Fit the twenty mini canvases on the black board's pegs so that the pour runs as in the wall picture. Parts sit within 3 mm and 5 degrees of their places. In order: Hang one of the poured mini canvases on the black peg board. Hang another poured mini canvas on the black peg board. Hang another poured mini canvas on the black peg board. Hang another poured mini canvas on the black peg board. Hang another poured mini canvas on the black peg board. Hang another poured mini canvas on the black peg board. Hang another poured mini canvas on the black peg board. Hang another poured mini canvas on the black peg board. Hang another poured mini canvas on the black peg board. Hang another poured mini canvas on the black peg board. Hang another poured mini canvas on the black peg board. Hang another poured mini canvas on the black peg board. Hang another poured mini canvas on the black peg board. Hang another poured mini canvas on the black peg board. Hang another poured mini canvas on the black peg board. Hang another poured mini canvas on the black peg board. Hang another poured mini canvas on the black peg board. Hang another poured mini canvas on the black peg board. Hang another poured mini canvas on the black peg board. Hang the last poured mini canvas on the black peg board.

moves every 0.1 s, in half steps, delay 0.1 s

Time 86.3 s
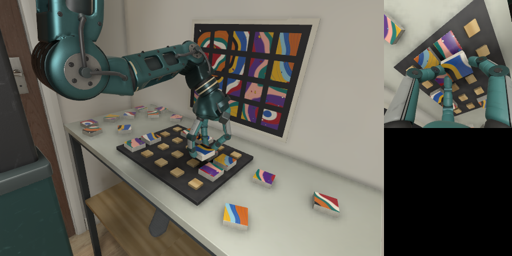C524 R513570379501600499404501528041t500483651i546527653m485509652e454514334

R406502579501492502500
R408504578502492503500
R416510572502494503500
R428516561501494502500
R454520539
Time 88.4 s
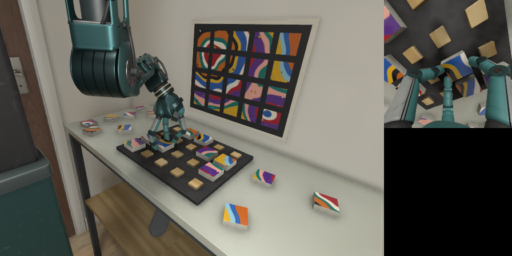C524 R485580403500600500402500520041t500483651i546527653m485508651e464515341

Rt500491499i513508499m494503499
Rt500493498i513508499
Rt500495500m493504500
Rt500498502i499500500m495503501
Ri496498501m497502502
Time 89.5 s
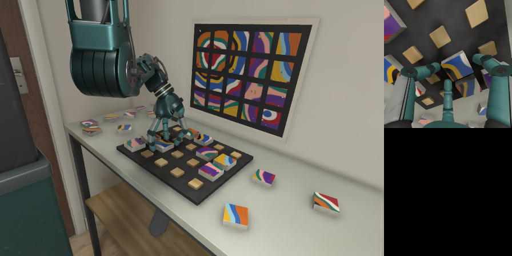C524 R485580403500600500402500520062t500473652i555532653m476514653e464515341

R491466504
R477460509500498500500
R444464521500494500500
R412474534501492502500
R391486546504488502500
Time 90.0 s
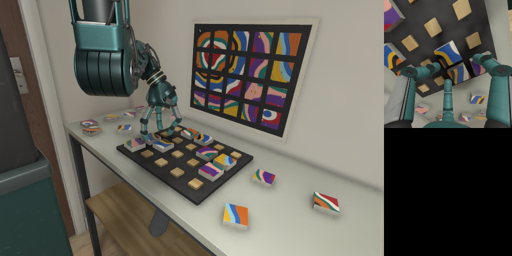C524 R477571406500600501402500517062t500473652i555532653m476514653e465515342

R383496548504486502500
R381500550505486504500
R381502550508486504500
R381502550506488505500
R380502548503488505500
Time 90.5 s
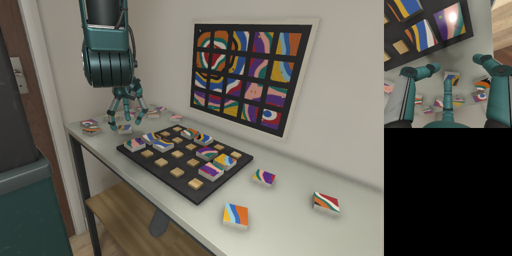C524 R446570419499600506400498505062t500473652i555532653m476514653e460514356

R381502545499492503500
R386506542496496501500
R405514531492500498500
R431522520489502495500
R462522509
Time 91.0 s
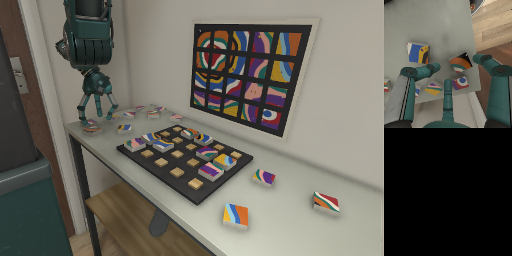C524 R417572430499600502400499501062t500473652i555532653m476514653e442507375

R487518502
R499512498
hold
hold
R501510502
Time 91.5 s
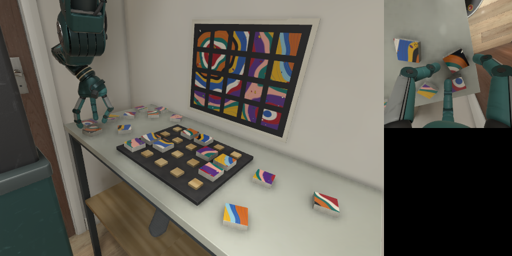C524 R414576430500600500400500501062t500473652i555532653m476514653e437502380

R501522502
R499526503
R498526501500498500500
R500522500
R500518500500500500500
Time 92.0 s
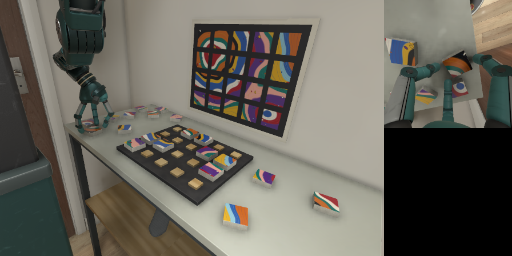C524 R414581431500600500400500500062t500473652i555532653m476514653e435501382

R500510500
hold
hold
hold
Rt500507500i486492500m507496500
hold
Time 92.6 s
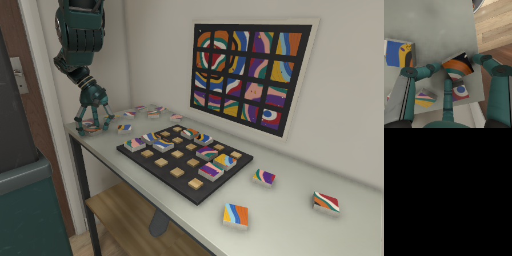C524 R414583431500600500400500501062t500473652i555532653m476514653e435500383

Rt500506500i486492500
Rt500503500i489493499
Rt500504500i487492499m504497499
Rt500506499m506497498
Rt500507498m508496497
Rt500508497m509495496
Rm509495496
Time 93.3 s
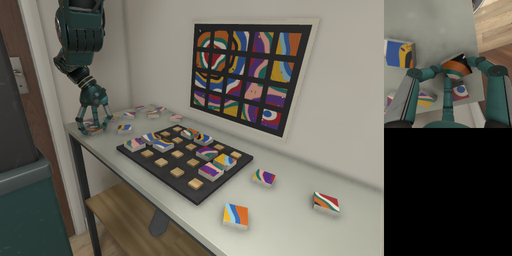C524 R414583431500600500400500501044t500480653i545526653m483510653e435500383

Rt500506496
hold
hold
R500488500
R500476500
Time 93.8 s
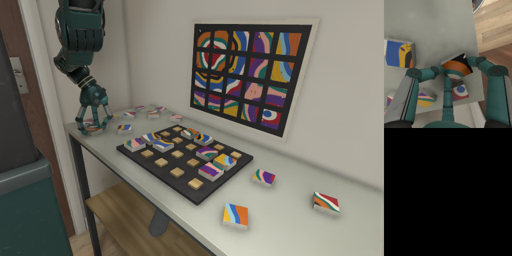C524 R414583431500600500400500501042t500482651i546527653m485509652e435500383

R504464499500506500500
R511458502501514502500
R523458513511530509500
R534466525522544519500
R544478528527556525500
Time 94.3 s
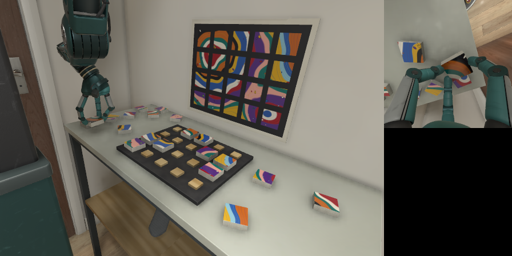C524 R417573433495600506402494516042t500483651i546527654m485509652e439504380

R551486528526564528500
R553494524521570527500
R554498519515574526500
R552500513510574525500
R553500510507574524500
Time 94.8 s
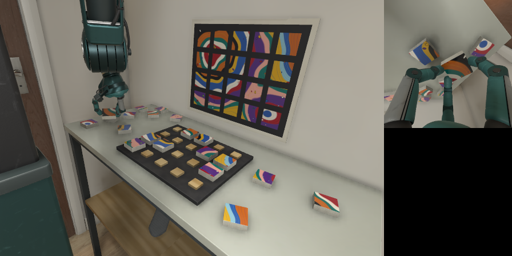C524 R430570440485593533433466566042t500483651i546527654m485509652e452510373

R551500507503574522500
R553500503500576522500
R553500500496576522500
R555502496492576520500
R557500495489574520500
